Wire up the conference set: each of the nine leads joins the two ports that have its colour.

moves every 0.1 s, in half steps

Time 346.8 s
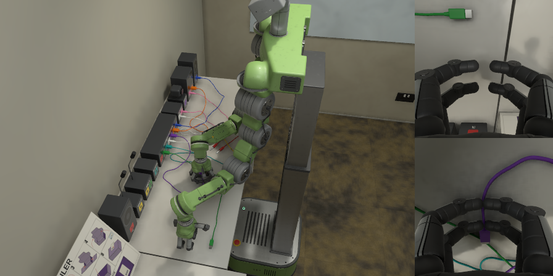C544 R480848537500600500402500480000t519492631i518506631m482508631r482492631e536789591 L468831444500600500477500403013t519515630i518485631m482485630r482515631e519786499

R506468490i500492495m500494496r500507496
R505478497t500506496i500491494m500493495
Rt500507496i500490494m500492495r500508495
R501498502t500507495i500489493m500491495r500509495
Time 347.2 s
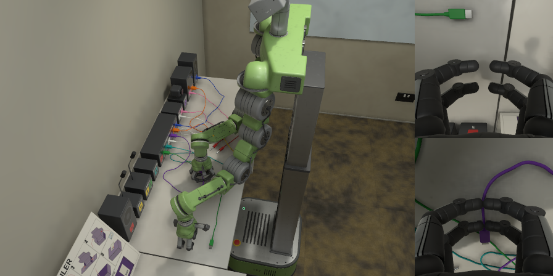C544 R480844536500600500402500480000t519492631i518506631m482508630r482492630e535788590 L468831444500600500477500403013t519515630i518485631m482485630r482515631e519786499

Rt500508495i500488492m500490494r500510494
Ri500487492
Rt500509494i500487491m500489493r500511493
R503484505i500486491r500512493
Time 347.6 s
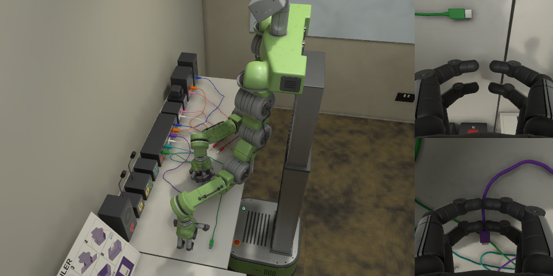C544 R480844536500600500402500480000t519492631i518506631m482508630r482492630e535788590 L468831444500600500477500403013t519515630i518485631m482485630r482515631e519786499

R502460512
R502444533500494500500
R502440561500488500500t500510493i500485490m500487492r500513492
R504454585500482500500t500511492i500483488m500485490r500515490
